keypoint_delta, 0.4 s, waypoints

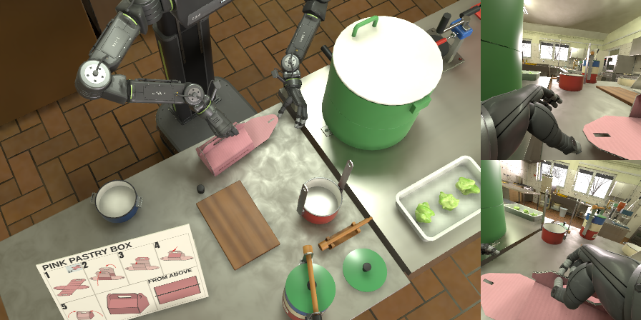R -37 1490 844, 41 89 18, 51 -7 -86, 0, tips 15 29 91, 17 42 92, 6 37 55, -8 36 48, -19 35 44. L 151 1596 942, -40 59 -70, -70 31 65, 71, tips 13 2 105, 18 -81 106, 4 -81 105, -11 -81 102, -23 -81 89. Base. Camera 1628, -1 90 44, 100 1 0

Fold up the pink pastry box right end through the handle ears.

R513509509488507491488507491t500504498i500496498m500500500r500500499l500500500 L469490480502498496495500501t500500500i500499500m500500500r500500500 B500500500
